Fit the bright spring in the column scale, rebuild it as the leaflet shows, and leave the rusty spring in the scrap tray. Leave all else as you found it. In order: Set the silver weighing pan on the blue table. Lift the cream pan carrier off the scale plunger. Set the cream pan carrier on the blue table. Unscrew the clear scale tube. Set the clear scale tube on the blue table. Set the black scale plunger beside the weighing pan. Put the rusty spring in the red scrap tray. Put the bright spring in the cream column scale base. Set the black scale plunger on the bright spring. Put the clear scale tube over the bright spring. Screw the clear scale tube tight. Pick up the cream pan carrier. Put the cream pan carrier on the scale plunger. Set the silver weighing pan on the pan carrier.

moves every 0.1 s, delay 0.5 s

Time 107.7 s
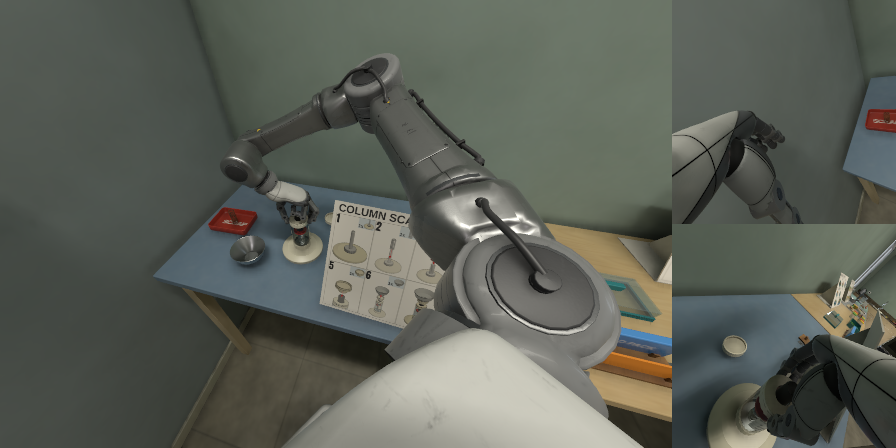C544 R471614379500600501599500490049t513519634i527583636m507584635r489547560e520529368 L366532313500600500563500423104t509510633i525388635m506387635r489387631e356522217 E461544

R500499499500492500500t500498500i500504500m500504500
R501500499500471500500t499494499i499507499m500507499r500498504
R501499499500452500500t499492500i499508500m500508500r500499506e488483495
R501499498500444500500t499496500i499504500r500499506
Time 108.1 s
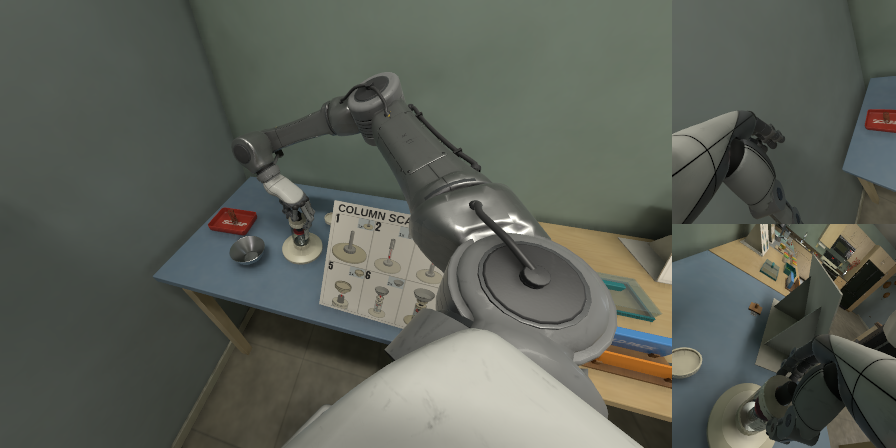C544 R470614379500600501584500446053t513516634i527585636m506585636r489547560e522534369 L366532313500600500563500423104t509510633i525388635m506387635r489387631e356522217 E461544

R500498499500442499500i499500500m500501500r500499506
R501498499501442499500t500502500i500497500m500498500
R501498500501442500500i500498500r500499503
R501499500501442500500m501498500e519479498
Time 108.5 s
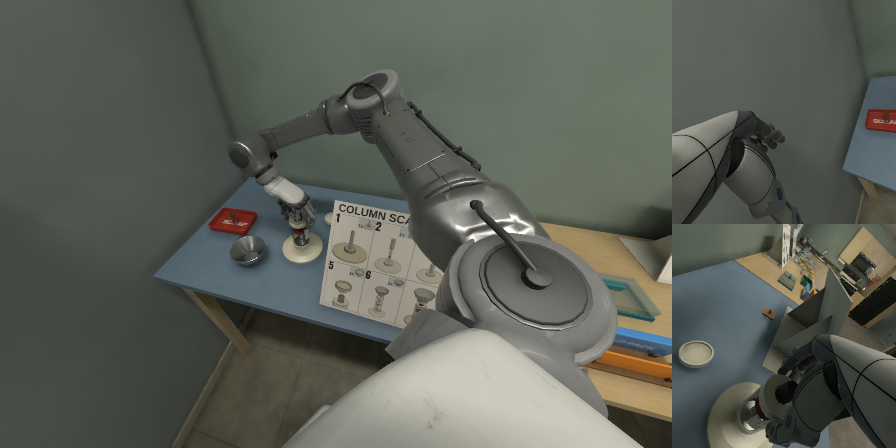C544 R471615379499600500598501479066t512510634i526592635m506592635r489545564e520530369 L366532313500600500563500423104t509510633i525388635m506387635r489387631e356522218 E461544

R501499500501442499500
R501498499501442499500m500499500
R501498499500442500500
R502498499500442500500
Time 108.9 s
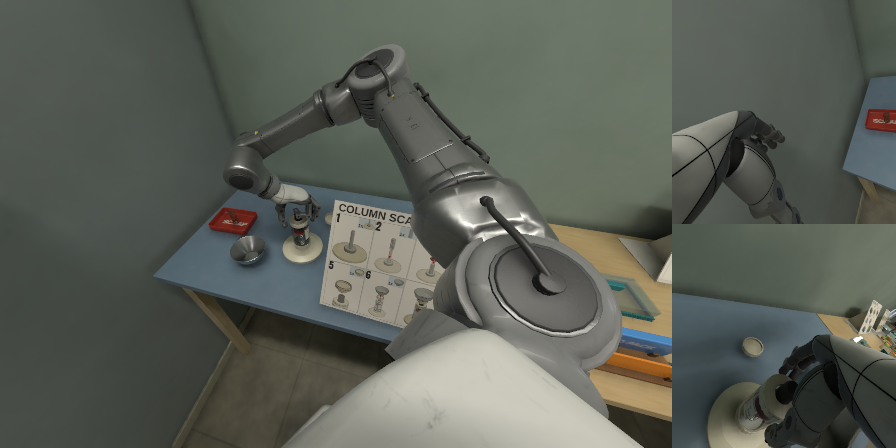C544 R471614379499600500582500557066t512510634i526592635m506592635r489544570e523521368 L366532313500600500563500423104t509510633i525388635m506387635r489387631e356522218 E461544

R502499499500442501500e552494495
R502499499500442501500
R501499499500446501500t500502500i500498500m500498500e541495492
R501498499500459501500t501505500i500495500m500495500
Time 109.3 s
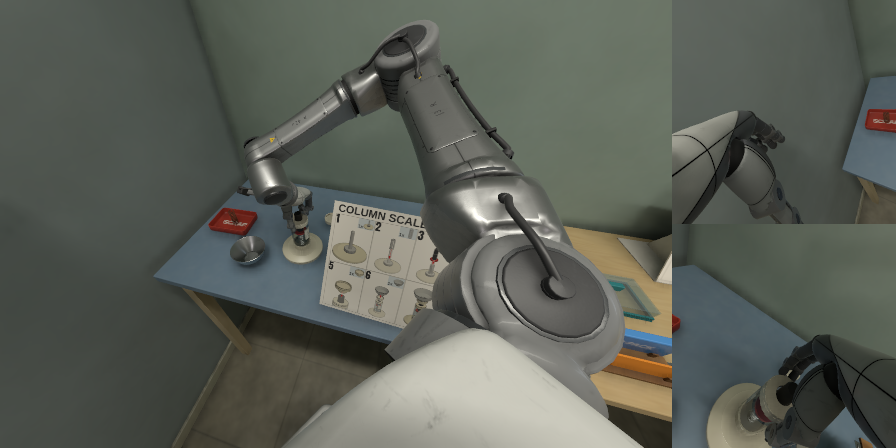C544 R470615379501600500514500599065t512510634i526591635m507591635r489544571e537515367 L366532313500600500563500423104t509510633i525388635m506387635r489387631e356523218 E461544

R501498499500470501500i500495500m500495500e510492495
R500499499499476501500t501505500i500495500m500495500
R500499499499477501500t501504500i500495500m500495500
R500499499500480501500t501504500i499500500m501500500
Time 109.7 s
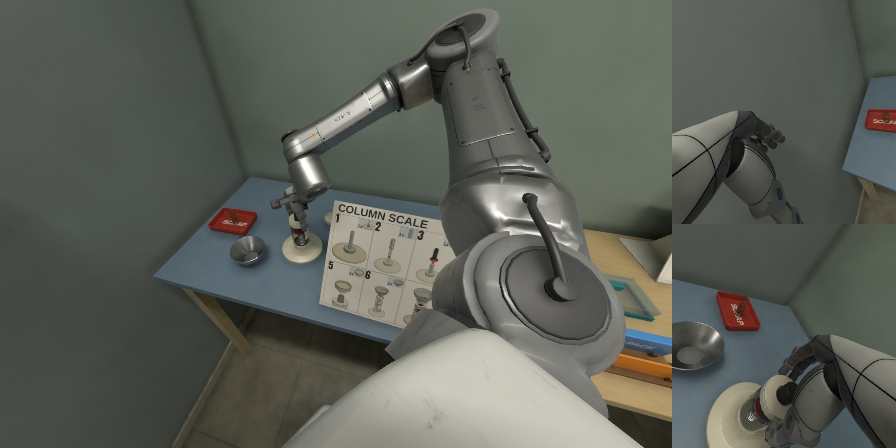C544 R470615379501600501432500574063t512511634i526590635m507590635r489544571e556512364 L366532313500600500563500423104t509510633i525388635m506387635r489387631e356523218 E461544

R501498500500488501500t500510499i499495499m500495498
Rt502529494i499486498m500486496r500500497
R500499500500499501500t504545485i498477495m499477492
Rt505547483i498475494m499476492r500500497
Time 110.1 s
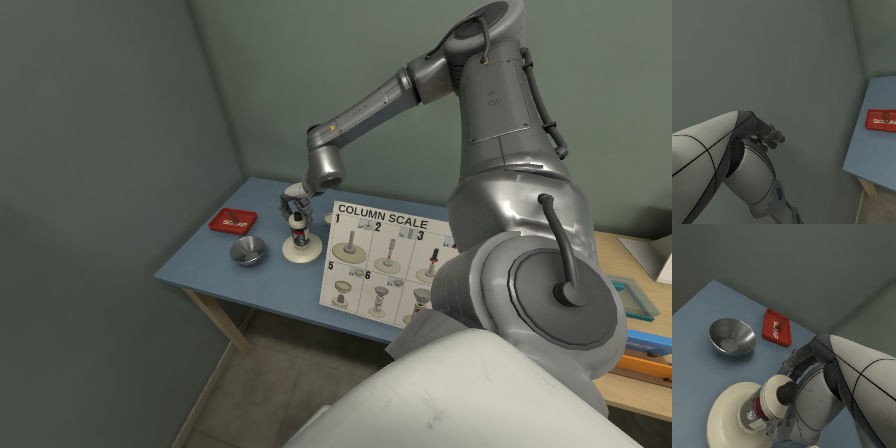C544 R470615379501600500413501550053t513516634i526585636m506586636r489544571e559509362 L366532313500600500563500423104t509510633i525388635m506387635r489387631e356523218 E461544

Rt505548482i497474494m499474492r500500497
R500499499500502500500t504544485i497476495m500477493r500500497
R500499498500510500500t503537489i497480496m500481495r500500497e494499501
R500499498500518500500t502532492i497483497m500483496r500501497
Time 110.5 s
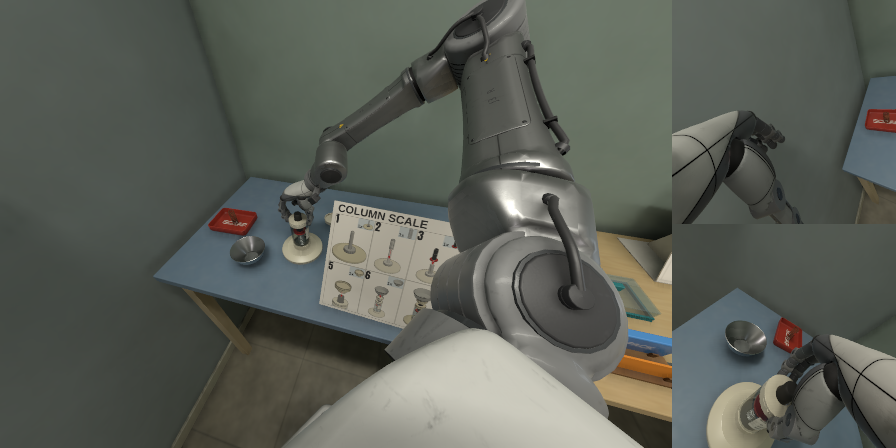C544 R470615379500600501408500540049t513518634i526584635m507584635r489544568e559508362 L366532313500600500563500423104t509510633i525388635m506387635r489387631e356523218 E461544

R500499499500523501500t502528493i498485497m500485496r500501497
R500499499500524501500t501525495i498487498m500486497r500501497
R500499499501527500500t501522495i498488498m500487497
R500499499501538499500t501521496i498489498m500488497r500501499e474505507
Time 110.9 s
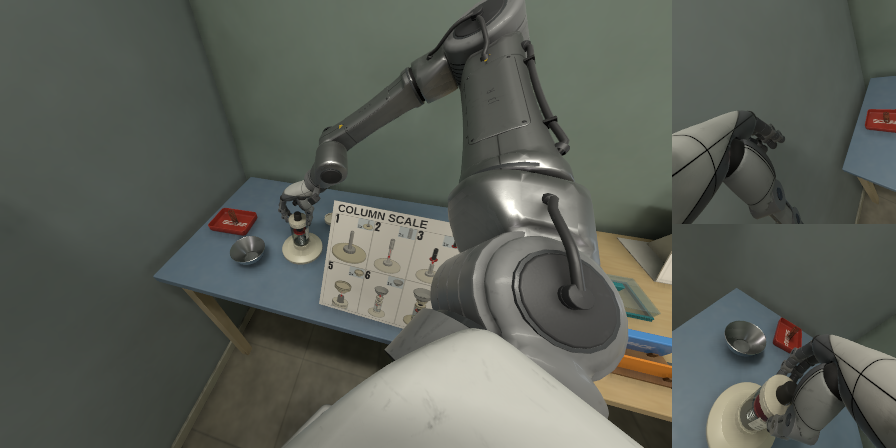C544 R470615379500600500410500544049t513519634i527583635m506584635r489544565e559508362 L366532313500600500563500423104t509510633i525388635m506387635r489387631e356523218 E461544

R500499499501550500500t501520496m500489497r499502499
R500499499501556500500t501520497e451505508
R500499499501556500500t501520497i499490499m500490498
R501499499500556499500t501520497e445508503
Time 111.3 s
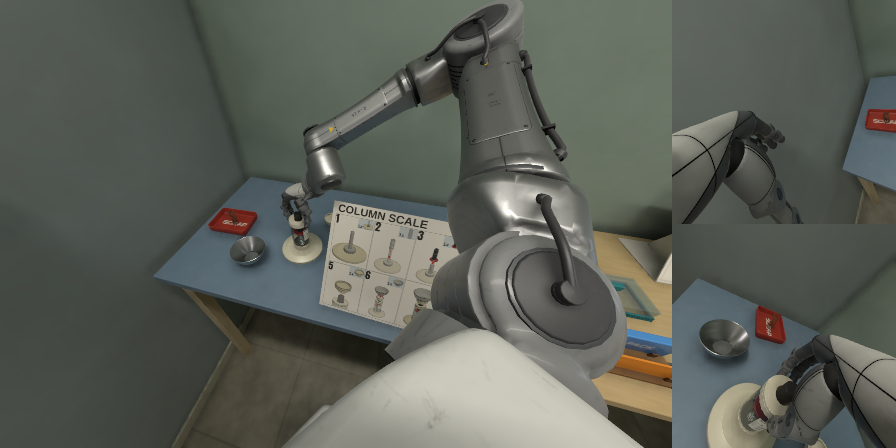C544 R470615379500600500430500572050t513518634i526584635m506584635r489545561e558511363 L366532313500600500563500423104t509510633i525388635m506387635r489387631e356523218 E461544

R501499499500556499500t501520497
R501499499500557499500t501519497
R501499498500557499500t501519497i498491499
R501499498500556500500t501519497
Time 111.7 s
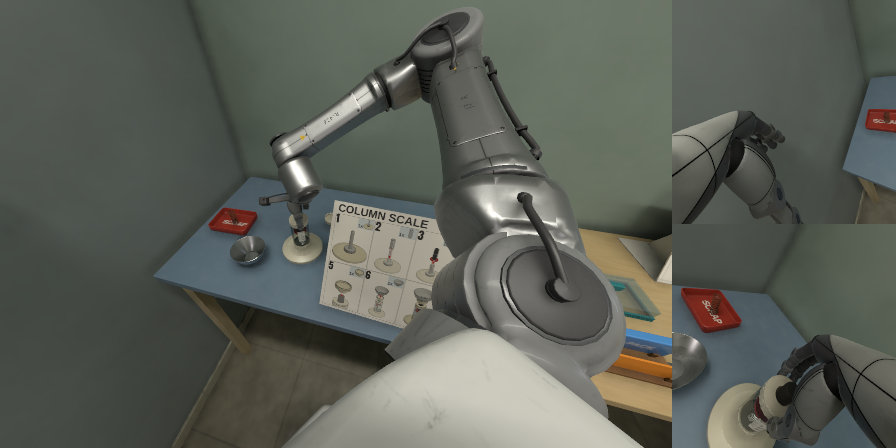C544 R470615379499600500497500600050t513517634i526583635m506584635r488547560e541513366 L366532313500600500563500423104t509510633i525388635m506387635r489387631e356523218 E461544

R501499498500555500500t501519497
R501499498500555500500t501519497e482523502
R501499498500549500500t500512498i499494499m500493498
R501499498500528500500t500503500i500498500m500498500
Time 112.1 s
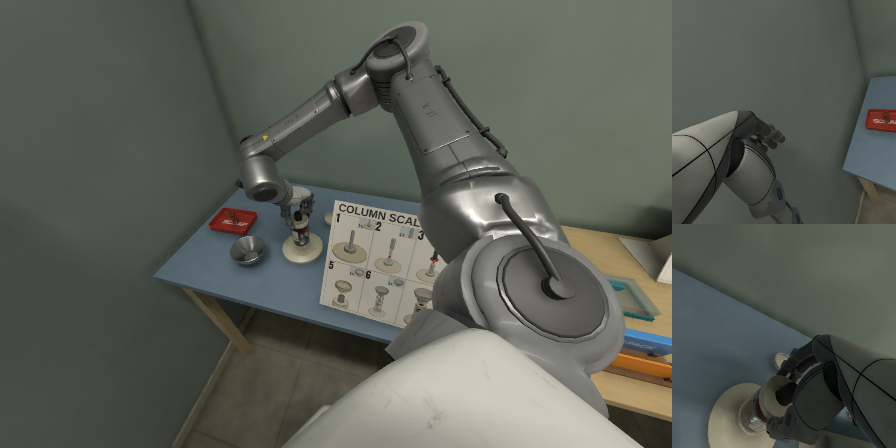C544 R471615379499600500570500572050t513517634i527583636m507584636r488547560e525518367 L366532313500600500563500423104t509510633i525388635m506387635r489387631e356522218 E461544

Rt500499500i500501500m500501500
hold
R500499498500493500500t500499500i500501500m500501500
R500499499500474500500i500501500m500501500
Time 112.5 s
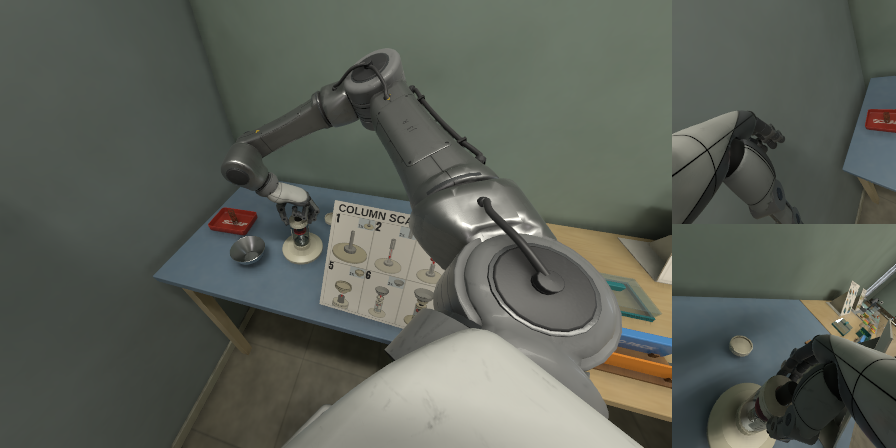C544 R471615379500600501600500503051t513517634i526584636m507584636r488547560e519527368 L366532313500600500563500423104t509510633i525388635m506387635r489387631e356522217 E461544

R501499500500456500500t500497500i500503500m500504500
R501499500500448500500t499495500i499507500m500507500r500498504e507480497
R501499499500447500500i499505500r501497507
R501498499501447500500t500498500m500502500r501497507
